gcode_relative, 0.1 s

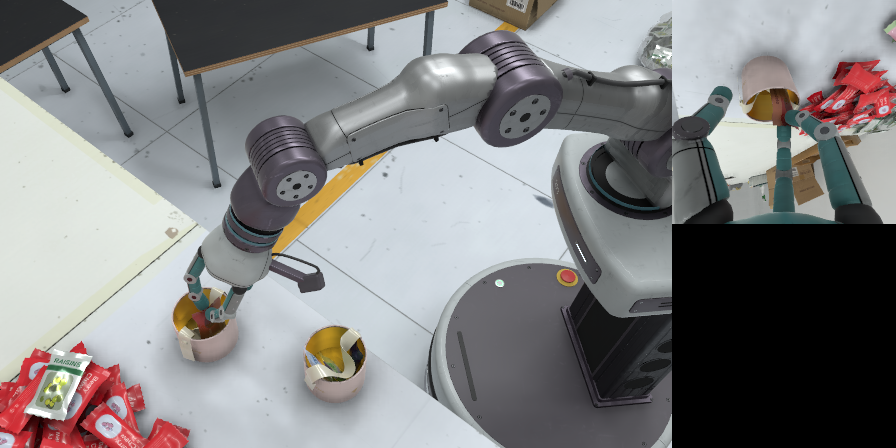R 631 161 96, 43 12 -89, 64 66 40, 38, tips 0 -61 123, 7 4 124, -7 4 124. Camera 526 546 751, -6 -60 -80, -100 9 0

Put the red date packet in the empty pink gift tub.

G91 G1 X-0.8 Y1.2 Z-5.9 A0.0 B0.2 C0.0 S36.1
